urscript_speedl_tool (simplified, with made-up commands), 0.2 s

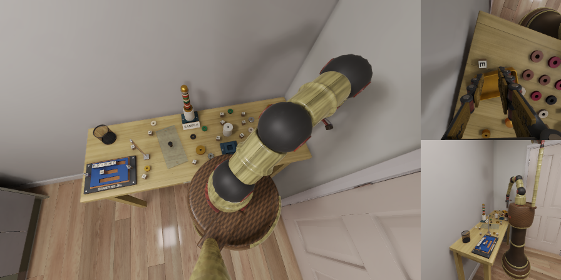R 546 939 509, -2 100 -1, -85 -3 -52, 29. Camera 1068, 0 90 43, 100 0 0

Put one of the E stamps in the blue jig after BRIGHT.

speedl(in_tool([0.032, -0.077, 0.140, 0.00, 0.00, 0.00]), a=5)
rq_move(200)
